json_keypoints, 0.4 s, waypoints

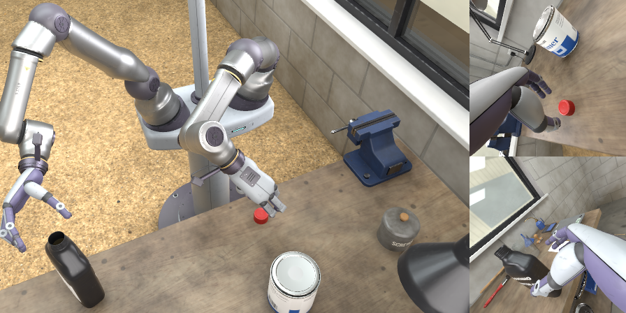R 524 -541 1046, 87 39 -31, 41 -91 0, 96, tips 16 -5 137, 28 107 138, 6 108 138, -17 108 134. L 586 -32 970, -16 32 -93, -88 -47 -2, 57, tips 17 -15 137, 26 -89 138, 6 -89 138, -11 -30 88. Camera 1166 -329 1881, -62 24 -75, 35 94 0
{"right": {"points": [420.1, -587.1, 1082.6, 500.7, -487.7, 1045.7, 547.9, -593.4, 1045.5], "thumb": [16.2, -4.7, 137.1], "index": [27.6, 107.3, 138.5], "middle": [5.5, 107.6, 138.0], "ring": [-16.9, 108.3, 133.5]}, "left": {"points": [604.7, -71.2, 1081.9, 551.7, -50.6, 969.4, 619.6, -13.9, 970.6], "thumb": [16.9, -14.8, 137.1], "index": [25.9, -88.5, 137.9], "middle": [5.5, -88.5, 138.2], "ring": [-10.8, -30.2, 88.3]}}

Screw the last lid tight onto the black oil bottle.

{"right": {"points": [468.9, -564.0, 1062.9, 549.5, -464.5, 1026.0, 596.7, -570.4, 1025.8], "thumb": [16.4, -5.1, 137.1], "index": [27.6, 107.5, 138.4], "middle": [5.5, 107.9, 138.0], "ring": [-16.5, 108.5, 133.6]}, "left": {"points": [603.6, -74.0, 1050.8, 550.6, -53.4, 938.3, 618.6, -16.7, 939.5], "thumb": [17.0, -14.5, 137.1], "index": [25.9, -88.2, 137.9], "middle": [5.5, -88.7, 138.2], "ring": [-10.9, -30.3, 88.5]}}
